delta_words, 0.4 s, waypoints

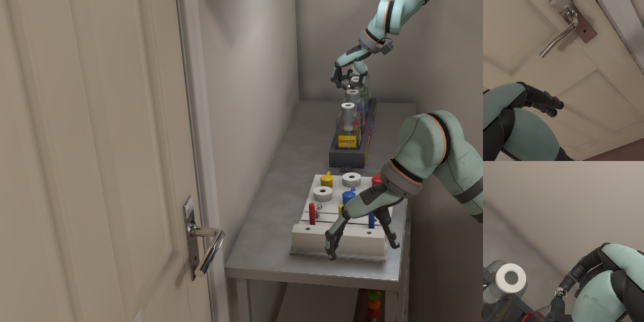R 213 661 1708, 0 100 -3, -97 0 26, 3, tips 15 27 90, 15 48 91, 5 37 56. L 142 638 976, 0 100 -1, 99 0 10, 81, tips 13 10 103, 18 -89 104, 3 -89 105. Base. Camera 828, -3 44 90, 100 7 0

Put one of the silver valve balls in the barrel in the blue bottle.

R right 16 up 5 away 97 tipaway 1 ccw 1 close 3t500504499i500496498m500500500 L right 0 B500500500
